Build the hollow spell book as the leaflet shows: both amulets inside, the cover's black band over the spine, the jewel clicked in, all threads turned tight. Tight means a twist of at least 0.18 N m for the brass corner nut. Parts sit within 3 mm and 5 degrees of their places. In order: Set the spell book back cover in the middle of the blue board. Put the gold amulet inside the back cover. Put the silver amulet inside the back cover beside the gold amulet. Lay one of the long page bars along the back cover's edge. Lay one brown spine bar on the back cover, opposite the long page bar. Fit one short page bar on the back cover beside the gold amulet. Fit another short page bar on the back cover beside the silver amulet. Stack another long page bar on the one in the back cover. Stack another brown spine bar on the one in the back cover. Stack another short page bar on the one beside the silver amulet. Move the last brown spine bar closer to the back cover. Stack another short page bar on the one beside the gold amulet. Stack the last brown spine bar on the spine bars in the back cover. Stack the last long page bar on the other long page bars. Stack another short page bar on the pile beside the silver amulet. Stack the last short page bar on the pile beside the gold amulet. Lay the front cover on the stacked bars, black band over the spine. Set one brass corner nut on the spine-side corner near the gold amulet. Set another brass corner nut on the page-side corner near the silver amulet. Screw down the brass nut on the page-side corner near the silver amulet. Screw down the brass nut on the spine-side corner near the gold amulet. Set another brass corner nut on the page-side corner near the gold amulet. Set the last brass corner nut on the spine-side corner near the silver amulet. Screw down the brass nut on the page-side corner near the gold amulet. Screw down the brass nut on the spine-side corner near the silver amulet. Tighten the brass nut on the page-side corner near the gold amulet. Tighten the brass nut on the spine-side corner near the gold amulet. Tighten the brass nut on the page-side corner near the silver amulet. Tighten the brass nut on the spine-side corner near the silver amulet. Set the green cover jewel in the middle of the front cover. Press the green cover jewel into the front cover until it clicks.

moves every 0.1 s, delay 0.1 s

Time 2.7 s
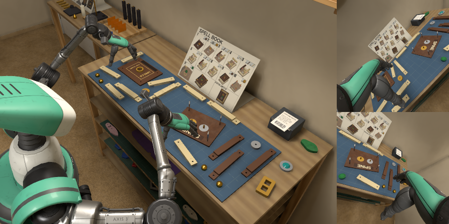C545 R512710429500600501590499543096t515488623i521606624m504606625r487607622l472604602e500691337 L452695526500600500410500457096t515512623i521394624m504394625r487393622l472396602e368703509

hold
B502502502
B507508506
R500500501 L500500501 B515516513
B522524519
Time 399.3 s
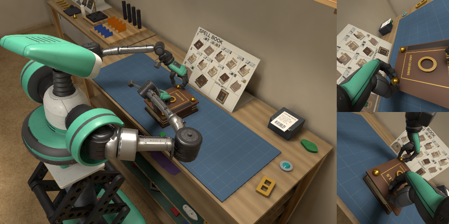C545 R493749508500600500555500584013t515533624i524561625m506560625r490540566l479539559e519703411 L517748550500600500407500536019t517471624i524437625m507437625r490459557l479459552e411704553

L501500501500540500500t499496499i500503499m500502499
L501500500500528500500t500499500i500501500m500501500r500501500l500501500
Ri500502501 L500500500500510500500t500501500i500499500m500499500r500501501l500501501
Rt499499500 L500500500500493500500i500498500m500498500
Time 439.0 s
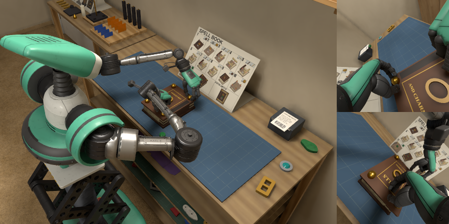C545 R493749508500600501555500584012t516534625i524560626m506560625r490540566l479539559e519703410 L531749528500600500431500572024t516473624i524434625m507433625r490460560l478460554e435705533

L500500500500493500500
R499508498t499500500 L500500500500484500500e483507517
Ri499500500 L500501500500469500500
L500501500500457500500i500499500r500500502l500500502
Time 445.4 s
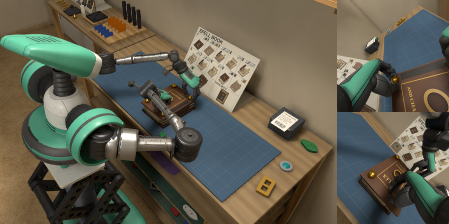C545 R493750508500600500555500584012t514533624i524561625m507561625r490540566l479539559e519703410 L531749528502600500418501557015t517468624i524437625m504440625r490457555l478458551e429708539

Rt502500501i500501501
hold
Rm500501501 Lt493470486m502515492
Lt495476490i497514495m502512494
Rt502499500 L500500501500500501500t497490497i499506498m501505498
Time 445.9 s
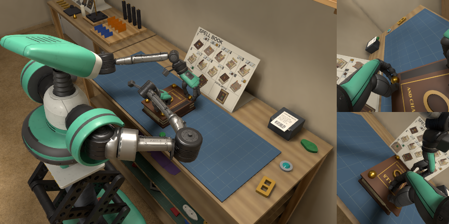C545 R493749508500600500555500584012t514534625i524561626m507561625r490540566l479539559e519703410 L531749528502600500416502555015t517468624i524437625m504440625r490457555l478458551e428708539

Rm499501501 L500500500500499501500t502500500i499500500m498500500
Rt502499500 L500500500500498500500t502501500m499499500
Rt502499500 L500500501500498500500t502502500i499499500m499498500
R500502498i501501500 Lt501502500i500499500m500498500
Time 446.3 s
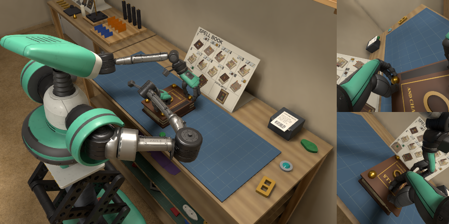C545 R493749508500600501555500584012t515534624i523560625m506561625r490540566l479539559e519703410 L531749528502600500415502553019t515470624i524434625m504438626r490457555l478458551e428708540

R500495498 L500500500500499501500t501505500i500496500m499494500r500501501l500500501
R500483499t499500500 L500496500500499500500t500506500i500495500m501493500r500502504l500500503
R500473500i500499500m501499499 L500490500t499506500i499494500l500501503
R500477500 L499482500t499502500i500498500m502498500r500501506l501502505
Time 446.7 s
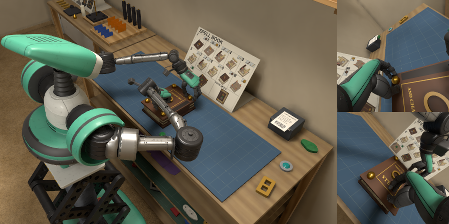C545 R493745507499600500555501584014t516533624i524561626m506562626r490540566l479539559e520702410 L531748528501600500414501552030t516475624i524429626m504432626r490458558l478459553e428708540

R500485500 L499477499t499500500i500502500m502500500r500501504l500501503
R500492500 L500481500l500500503
L501488500r500500502l500500502
R500500500 L500494500t500499500r500500502
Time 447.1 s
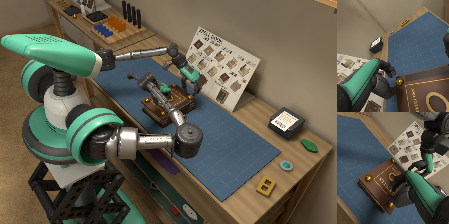C545 R493739507499600499555501584013t515533624i524560626m507561625r490540566l479539559e520699411 L531740528502600500414501552031t515476624i524430626m506431626r490460563l478460557e428704541

Lr500500502l501500501
Lr500500502l501500501
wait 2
Ll500501501
L500500499
L500499499
hold
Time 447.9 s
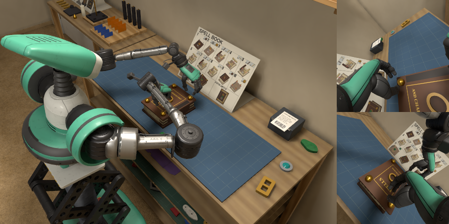C545 R493739507499600499555501584013t515533624i524560626m507561625r490540566l479539559e520699411 L531739528502600500414501552030t515476624i524430625m506431626r490460566l478461559e428704541

hold
hold
R500500497500497500500t500495500i500505500m500505500 L496496502500498500500
R501500494500492500500t500490500i500511500m500510500 L491493506500495500500
R502499488501485500500t500487500i500513500m500513500 L479495517500488500500
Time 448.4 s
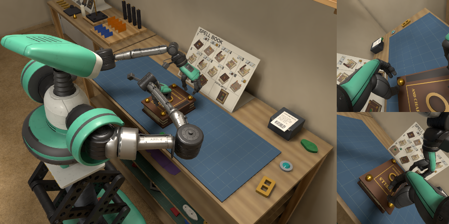C545 R493739507499600499553501585015t515532624i524561626m507562625r490540566l479539559e520699410 L530739528502600500414501551030t515476624i524430625m506431626r490460566l478461560e428704541

R502499482501479500500 L467498527500482501500e460503529
R503500478501474500500 L458499534499477501500e451502531
R503500477501471500500 L455499536499475500500e448501527
R504499476501470500500 L455500536499474500500e449500522
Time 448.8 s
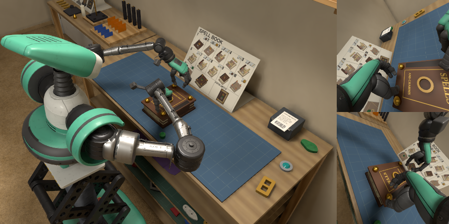C545 R494739499500600500521500598040t515520624i524574626m507575625r490540566l479539559e520699397 L515737541501600500403501524030t515476624i524430625m506431626r490460566l478461560e413705552

R504499475501470500500 L457500534500475501500
R504500475500470500500 L463500529500479501500
R505500475500470500500 L471499523500484501500
R505501476500469500500 L481500516500489501500
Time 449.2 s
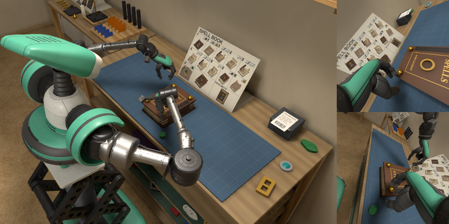C545 R496739490501600501483499599040t515519624i524574626m507575625r490540566l479539559e517698383 L500737553501600500400501493030t515476624i524431625m506431626r490460566l478461560e392705560

R504503476500470500500 L489500510500493501500
R503517480500475501500 L495500505
R503531485500481500500e498505497
R502536491500489500500e498508499
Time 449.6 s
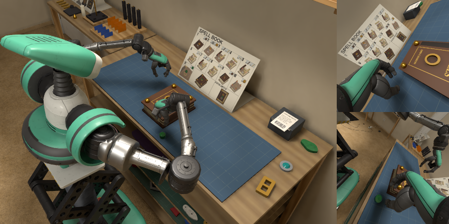C545 R497744479500600502442498581040t515519624i524574626m507575625r490540566l479539559e515699377 L494737558500600500402500481030t515476624i524431625m506431626r490460566l478461560e387704561

R501532497e499508501
R500523500
R499513500
R499505500
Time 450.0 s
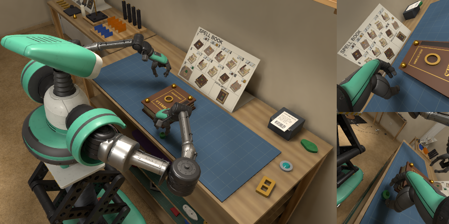C545 R498756478500600502436498577040t515519624i524574626m507575625r490540566l479539559e515702377 L494737558500600500402500481030t515476624i524431625m506431626r490460566l478461560e387704561

R500502499
hold
R500500500
hold
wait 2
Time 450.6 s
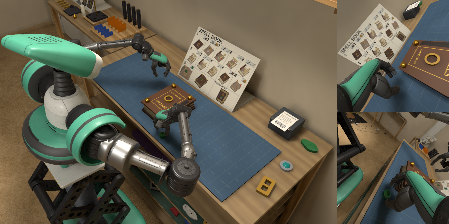C545 R498757478500600502437499577040t515519624i524574626m507575625r490540566l479539559e515702377 L494737558500600500402500481030t515476624i524431625m506431626r490460566l478461560e387704561

R500503500499500499500
R501507500
R501512500499499499500
R500514500t500504500i499496500m500497500
R500511501t500507500i500491500m500492500
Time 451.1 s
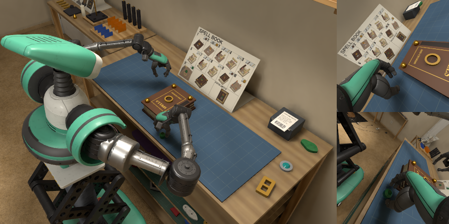C545 R498760478501600500436500577040t515519624i524574626m507575625r490540566l479539559e515703378 L494737558500600500402500481030t515476624i524431625m506431626r490460566l478461560e387704561

R500507500i500494500m500489500
Rt500505500i500494500m500495500
Rt500504500i500496500m500496500
R500500500t500502499i500498499m500499499
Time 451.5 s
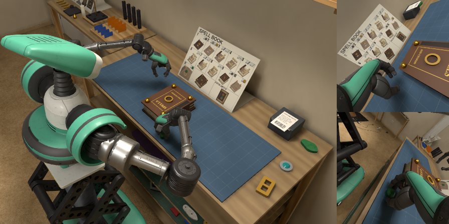C545 R498764478501600500436501577026t515526625i524567626m507566625r490540566l479539559e515704378 L494737558500600500402500481030t515476624i524431625m506431626r490460566l478461560e387704561

Rt501506499i499497499m499496499r500501498l500500499
Rt501508498i499496499r500500497l500500497
Rm500496499r500500497
Rt500508498i499495499m500496499r500500497l501500497
